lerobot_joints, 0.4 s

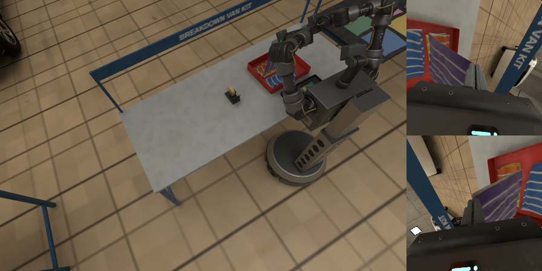R joints 149 20 -109 114 -70 4 91, 547 -132 379, 73 3 -68, -68 -3 -73, 2. L joints 152 15 -112 114 -69 7 99, 537 115 378, 73 2 -68, 68 3 73, 2. Torso joints 603. Base. Camera -349 995 1407, 44 -13 -89, -45 -89 -9
{"right_j1.pos": 149.3, "right_j2.pos": 20.0, "right_j3.pos": -109.3, "right_j4.pos": 113.9, "right_j5.pos": -70.1, "right_j6.pos": 4.5, "right_j7.pos": 91.3, "right_grip.pos": 2, "left_j1.pos": 152.2, "left_j2.pos": 14.7, "left_j3.pos": -111.6, "left_j4.pos": 113.7, "left_j5.pos": -69.5, "left_j6.pos": 6.7, "left_j7.pos": 99.0, "left_grip.pos": 2, "t1.pos": 603.0, "forward.pos": 0.0, "left.pos": 0.0, "turn_left.pos": 0.0}

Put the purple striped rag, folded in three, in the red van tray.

{"right_j1.pos": 146.8, "right_j2.pos": 19.5, "right_j3.pos": -109.2, "right_j4.pos": 115.8, "right_j5.pos": -70.4, "right_j6.pos": 5.0, "right_j7.pos": 94.1, "right_grip.pos": 4, "left_j1.pos": 149.2, "left_j2.pos": 15.0, "left_j3.pos": -111.7, "left_j4.pos": 114.9, "left_j5.pos": -68.9, "left_j6.pos": 7.1, "left_j7.pos": 99.0, "left_grip.pos": 4, "t1.pos": 602.9, "forward.pos": 0.0, "left.pos": 0.0, "turn_left.pos": 0.0}
